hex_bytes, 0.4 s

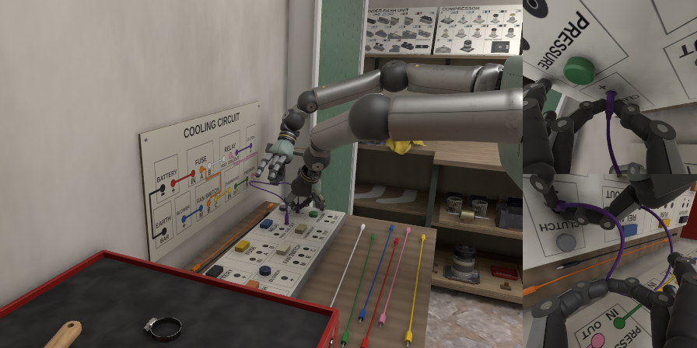R 36 422 1267, -31 79 -52, -28 -60 -75, 0, tips 0 -11 130, 23 78 145, 0 3 133, -23 78 145. L 121 491 1248, -15 83 53, -93 5 -35, 3, tips 0 12 144, 23 -78 145, 0 -10 146, -23 -78 145. Base. Camera 544, 0 29 96, 100 -1 0

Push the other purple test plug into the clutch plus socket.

8008077F38AA7FF7FDFF68007E581E8008207F480083082D8008207F47FA802807800800800FFF80086D84880080080080076088D800811801800800800
